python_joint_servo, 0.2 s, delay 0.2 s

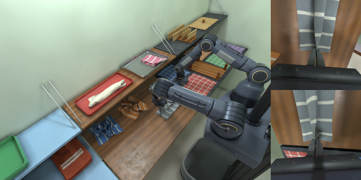R joints -14 72 -23 78 5 47 -89, 499 -155 53, -23 0 -97, 97 1 -23, 2. L joints 14 71 22 79 -50 59 -54, 495 155 53, -23 0 -97, -97 -1 23, 2. Torso joints 591. Base. Camera 45 778 1013, 56 -47 -69, -71 -70 -10
right.servo_j([-0.247, 1.250, -0.407, 1.357, 0.082, 0.828, -1.549])
right.gripper.move(0.002)
left.servo_j([0.243, 1.238, 0.387, 1.375, -0.879, 1.022, -0.935])
left.gripper.move(0.002)
torso.move(0.591)
base.move(0.000, 0.000, 0.000)

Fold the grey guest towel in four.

right.servo_j([-0.205, 1.353, -0.399, 1.203, 0.078, 0.905, -1.542])
left.servo_j([0.237, 1.340, 0.380, 1.225, -0.861, 1.076, -1.001])
left.gripper.move(0.000)
